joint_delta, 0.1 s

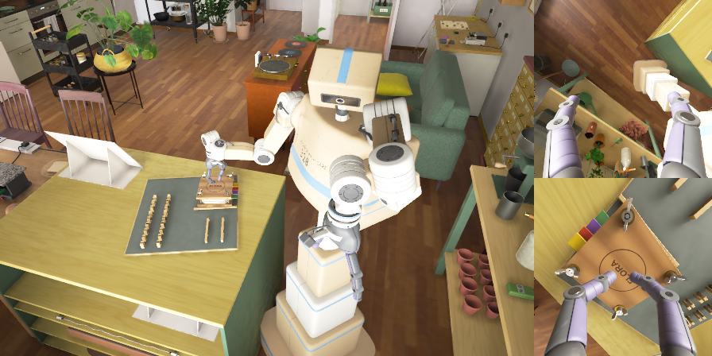R joints 9 20 28 83 52 -107 -100, 271 -560 120, 0 0 -100, 95 31 0, 19, tips 0 -18 147, 0 17 147. L joints 157 1 126 76 85 72 -57, 339 424 615, 0 0 -100, 0 -100 0, 126, tips 0 75 146, 0 -74 147. Torso joints 747. Base. Camera 677 783 1241, -35 -69 -63, -89 46 -1

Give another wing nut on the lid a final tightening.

R461476495568449487322500i500500500 L501502503498500503503500 B500500500
